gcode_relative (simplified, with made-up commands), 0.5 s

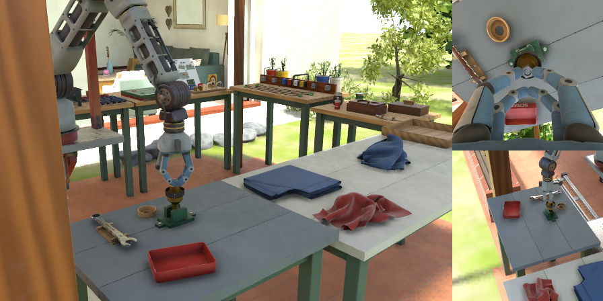R 688 170 138, 0 0 -100, 37 93 0, 14, tips 19 -15 146, 18 15 147, -18 6 143, -18 -6 143. Camera 1692 -491 590, -73 62 -29, 65 76 0

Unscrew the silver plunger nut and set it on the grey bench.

G91 G1 X-4.1 Y18.2 Z0.2 A-0.3 B-0.2 C60.8 S0.0
